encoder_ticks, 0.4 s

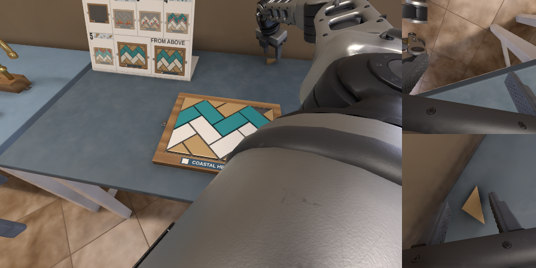R joints 91 73 -116 37 -100 66 76, 332 -794 41, -13 -48 -87, -97 25 0, 55. L joints 96 36 -94 110 94 -88 -18, 401 110 99, 0 0 -100, 100 -3 0, 110. Torso joints 360. Base. Head -49 53. Camera 89 -56 405, 40 -45 -80, -75 -66 0
3087,2884,727,2472,913,2794,2910,55,3137,2457,978,3301,3116,1050,1846,110,360,0,0,2048,1495,2648

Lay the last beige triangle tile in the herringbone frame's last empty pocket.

3039,2866,731,2440,947,2764,2903,55,3137,2457,978,3301,3116,1050,1846,110,360,0,0,2048,1495,2648
